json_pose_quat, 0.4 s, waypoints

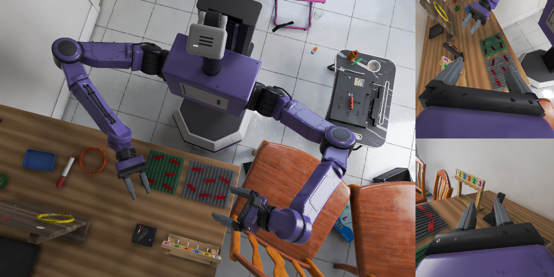R 553 -69 955, 72 69 0, 63 -66 42, 40. L 478 204 1043, 6 -81 -59, -86 25 -43, 94. Base. Camera 434 132 1866, -15 -6 -99, -35 94 0
{"right": {"position": [0.553, -0.069, 0.955], "rotation": [0.118, -0.584, -0.397, -0.698], "gripper": 0.040}, "left": {"position": [0.478, 0.204, 1.043], "rotation": [0.204, 0.457, -0.764, 0.407], "gripper": 0.094}, "base": [0.000, 0.000, 0.000]}

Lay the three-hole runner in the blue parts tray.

{"right": {"position": [0.586, -0.048, 0.933], "rotation": [0.083, -0.674, -0.167, -0.715]}}
